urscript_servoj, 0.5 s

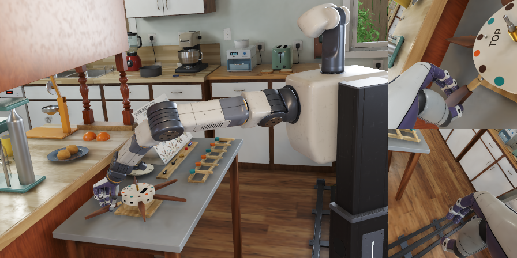R joints 66 69 -67 127 53 -75 58, 500 -270 1016, 0 0 -100, 100 0 0, 33, tips 15 23 125, 23 70 126, 6 71 126, -10 40 66, -21 39 60. L joints 46 97 -86 80 68 -18 29, 372 742 859, -8 19 -98, -92 -40 0, 20, tips 16 -29 124, 24 -64 125, 7 -64 125, -10 -43 56, -22 -42 51. Torso joints 730. Base. Camera -1110 835 1593, 91 -28 -30, -31 -95 -8
servoj([1.1595, 1.2124, -1.1718, 2.2172, 0.9200, -1.3013, 1.0198]) # right
rq_move(169) # right
set_thumb([0.015, 0.023, 0.125]) # right
set_index([0.023, 0.070, 0.126]) # right
set_middle([0.006, 0.071, 0.126]) # right
set_ring([-0.010, 0.040, 0.066]) # right
set_little([-0.021, 0.039, 0.060]) # right
servoj([0.7964, 1.6889, -1.4962, 1.3933, 1.1903, -0.3154, 0.5056]) # left
rq_move(203) # left
set_thumb([0.016, -0.029, 0.124]) # left
set_index([0.024, -0.064, 0.125]) # left
set_middle([0.007, -0.064, 0.125]) # left
set_ring([-0.010, -0.043, 0.056]) # left
set_little([-0.022, -0.042, 0.051]) # left
set_torso([0.730])
set_base([0.000, 0.000, 0.0000])

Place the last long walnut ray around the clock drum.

rq_move(167) # right
set_middle([0.006, 0.070, 0.126]) # right
servoj([0.7977, 1.6904, -1.4935, 1.4178, 1.1683, -0.3180, 0.5330]) # left
rq_move(242) # left
set_thumb([0.018, -0.047, 0.118]) # left
set_index([0.023, -0.054, 0.122]) # left
set_middle([0.006, -0.055, 0.122]) # left
set_little([-0.022, -0.042, 0.050]) # left
set_base([0.000, 0.000, 0.0001])
